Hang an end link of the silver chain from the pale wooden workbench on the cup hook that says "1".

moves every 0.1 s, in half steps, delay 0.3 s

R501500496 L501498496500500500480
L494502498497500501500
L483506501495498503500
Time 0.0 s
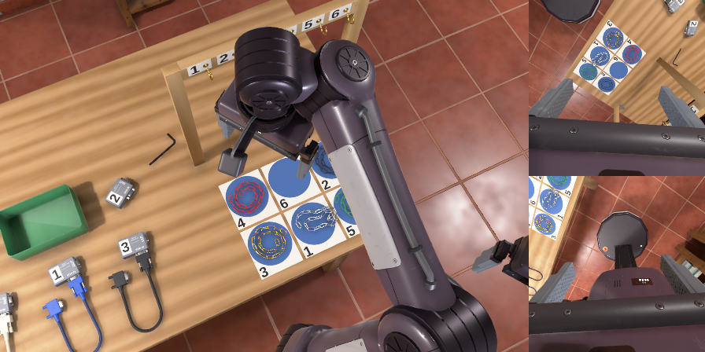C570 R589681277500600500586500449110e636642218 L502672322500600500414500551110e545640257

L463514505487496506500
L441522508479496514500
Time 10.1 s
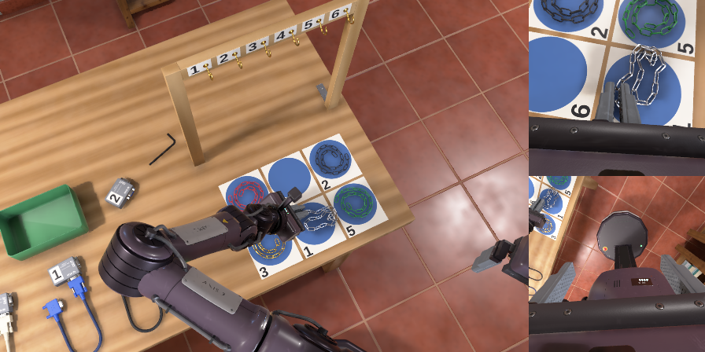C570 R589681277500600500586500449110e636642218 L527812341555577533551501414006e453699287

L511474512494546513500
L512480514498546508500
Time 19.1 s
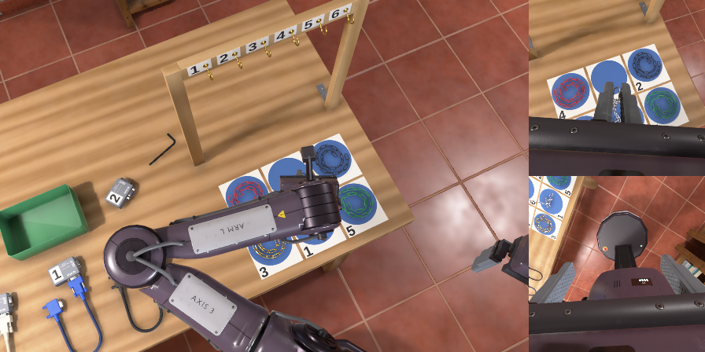C570 R589681277500600500586500449110e636642219 L523761347498580560600500502009e454700289

L513408500508490501500e541360465
L515402499508490501500e550366449
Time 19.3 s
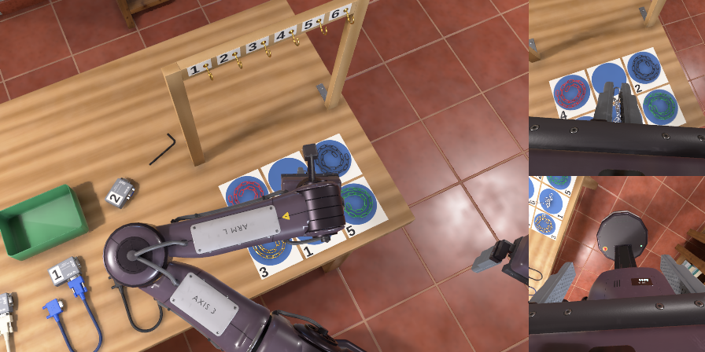C570 R589681277500600500586500449110e636642218 L523757347497579562600500504009e455696289

L515400501508490501500e550382436
L510400501508490501500e548408436
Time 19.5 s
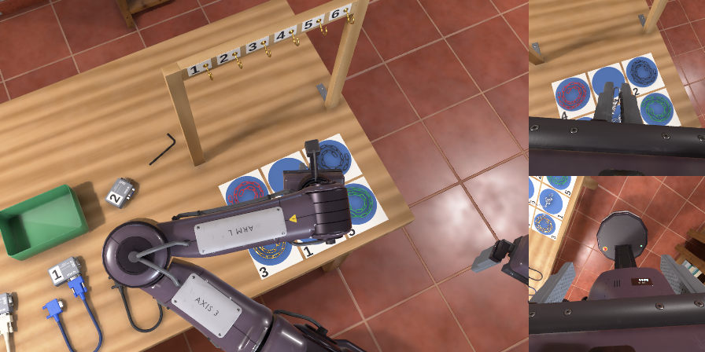C570 R589681277500600500586500449110e636643218 L524750348496577563600500506009e457685287

L505406504508490501500e535440450
L498414506508490501500
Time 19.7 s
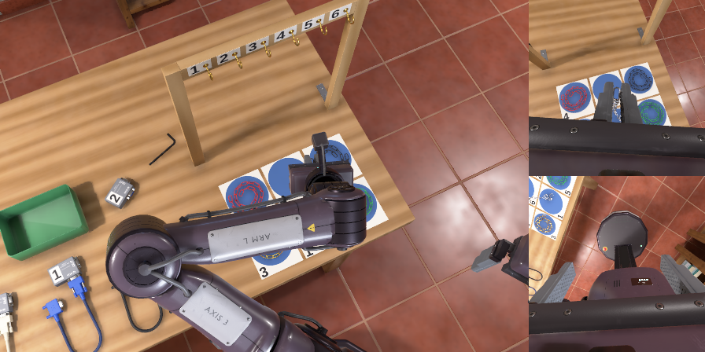C570 R589681277500600500586500449110e636643218 L526739348493575566599500510009e463669282

L489420509508490502500
L480430510510490503500
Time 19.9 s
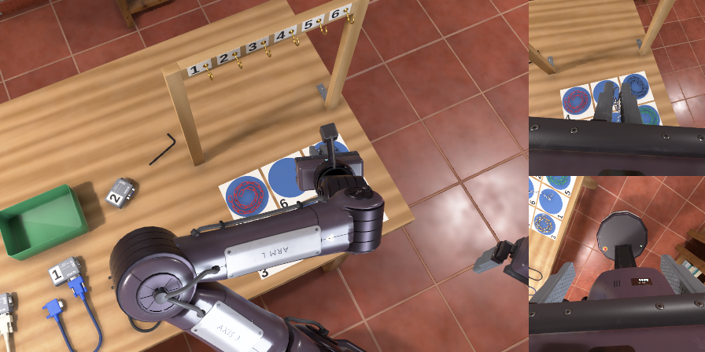C570 R589681276500600500586500449110e636642218 L527728348490573568599501514009e469658274

L471438512510488501500
L460448514510488503500
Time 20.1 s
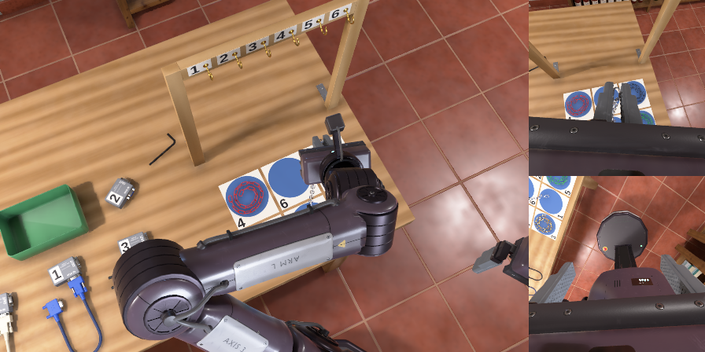C570 R589681277500600500586500449110e636642218 L527718349487571569598500518009e471654270

L450458517510488503500
L439466520511488504500
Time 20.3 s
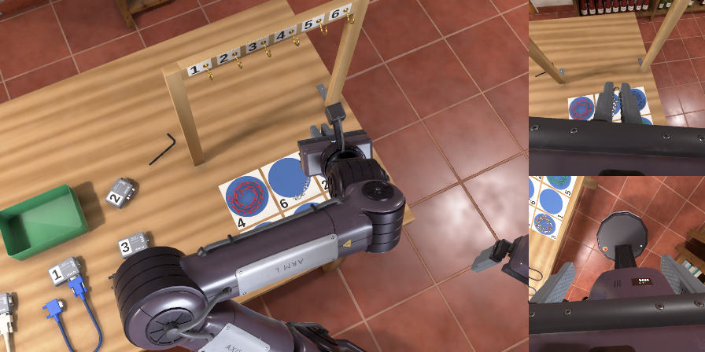C570 R589681277500600500586500449110e636642218 L525711351484568571598501522009e472653267

L432476522510488503500
L427484523510488503500e483510480
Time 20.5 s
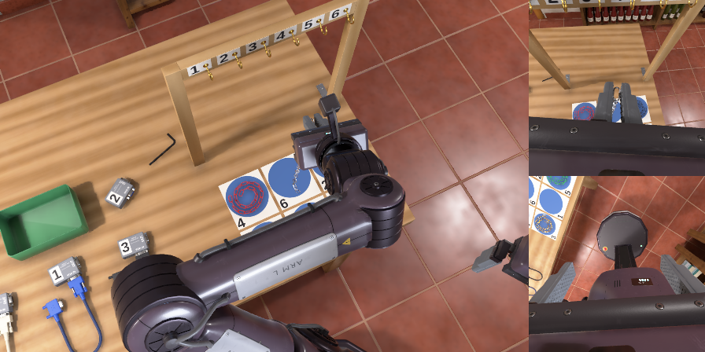C570 R589681277500600500586500449110e636642218 L520705352480566572596501526009e472652265

L426492520510490503500e488504471
L431494517510490503500e486508479
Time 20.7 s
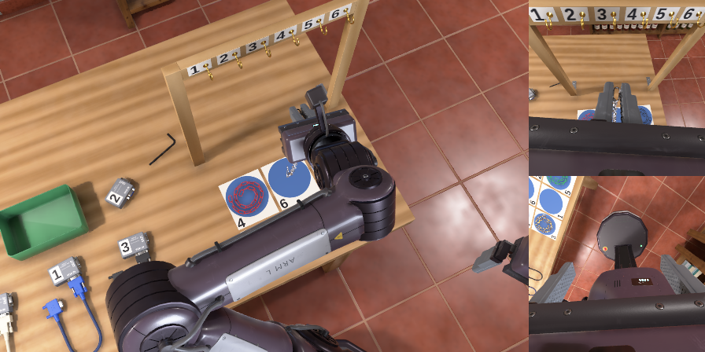C570 R589681277500600500586500449110e636642218 L514701355476563574595501531009e470653263

L438494516507492504500e484514491
L446498516505492504500
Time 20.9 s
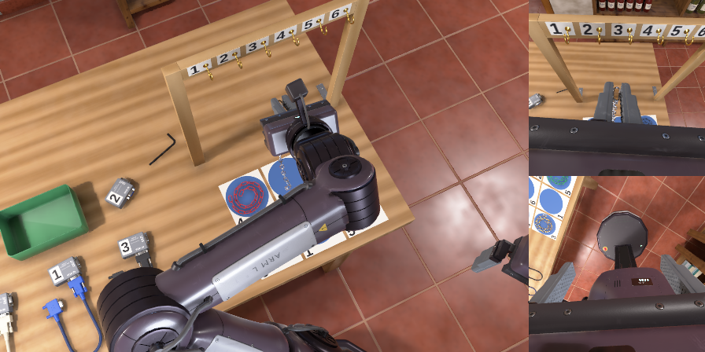C570 R589681277500600500586500449110e636642218 L505700358472560575594500535009e467655261

L456498513506494502500
L465498510506496502500
